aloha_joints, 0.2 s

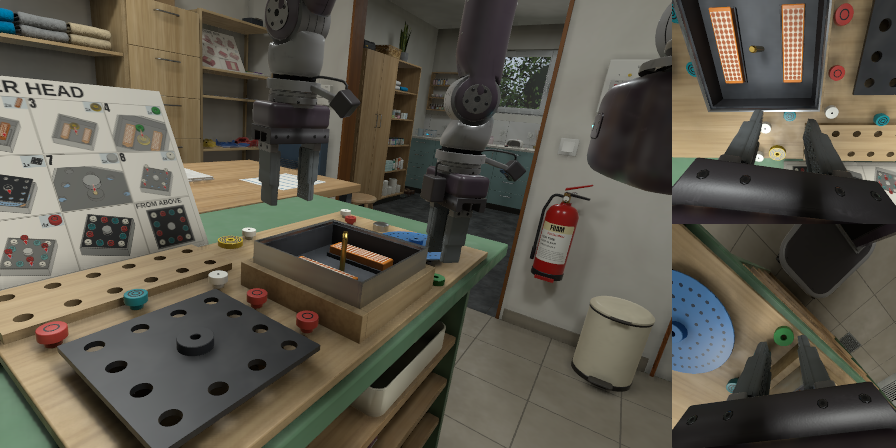R joints -33 37 34 109 1 1 -22, 312 -25 69, 1 1 -100, -81 59 0, 35. L joints -5 37 25 86 4 29 -10, 490 141 143, 4 -4 -100, 21 98 -3, 51. Torso joints 851. Base. Camera 121 534 262, 56 -78 -28, -80 -60 9
[-0.094, 0.654, 0.444, 1.506, 0.072, 0.499, -0.178, 0.54, -0.579, 0.637, 0.585, 1.896, 0.023, 0.013, -0.383, 0.37, 0.851, 0.000, 0.000, 0.000]

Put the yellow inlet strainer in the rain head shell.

[-0.092, 0.848, 0.369, 1.278, 0.091, 0.567, -0.340, 0.54, -0.582, 0.634, 0.585, 1.900, 0.022, 0.009, -0.379, 0.37, 0.851, 0.000, 0.000, 0.000]
